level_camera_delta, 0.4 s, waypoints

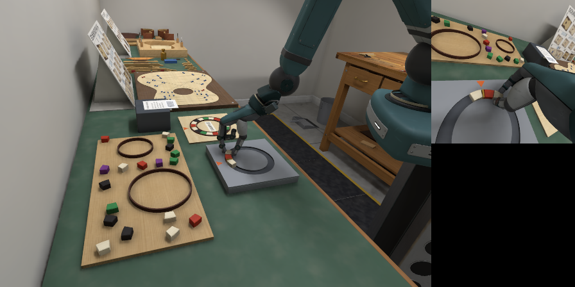R 64 389 623, -6 97 -25, -93 4 36, 5, tips 15 33 124, 16 62 125, 7 45 64. Base. Camera 429, 3 51 86, 100 -6 0

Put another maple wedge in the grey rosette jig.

R500501500500500500506t500495500i500505500m500500500 B500500500
